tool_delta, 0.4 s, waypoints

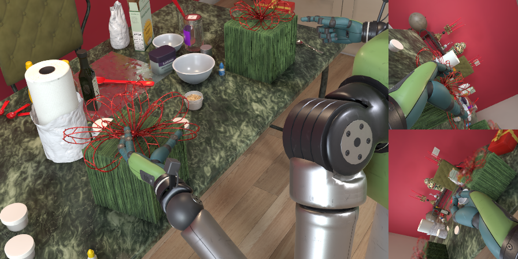R 304 648 1316, -95 -6 -29, -30 18 94, 0, tips 33 78 95, 29 110 122, 6 40 64, -10 37 59, -22 37 55. L -137 665 878, 15 -12 98, 99 0 -15, 96, tips 15 12 123, 21 -106 124, 4 -106 125, -13 -107 122, -28 -104 102. Camera 932, -4 60 80, 100 6 0

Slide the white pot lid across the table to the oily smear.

R439518594506452473500t500500500i500500500m500500500r500500500l500500500 L549530434495500500500r500501500
